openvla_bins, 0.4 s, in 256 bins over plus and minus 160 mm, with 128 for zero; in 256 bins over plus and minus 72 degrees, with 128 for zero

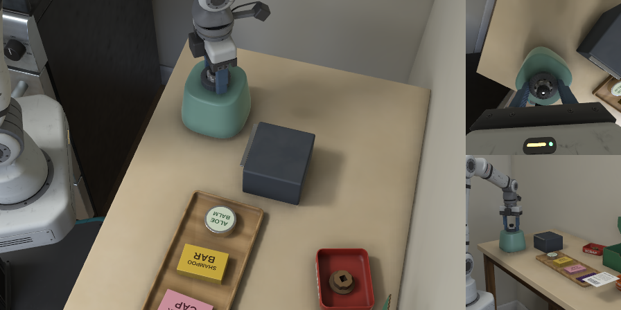R -33 -154 1279, 0 57 82, 34 77 -54, 56. Camera 1077, 0 -57 -82

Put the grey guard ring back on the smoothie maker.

128 128 128 128 176 197 108
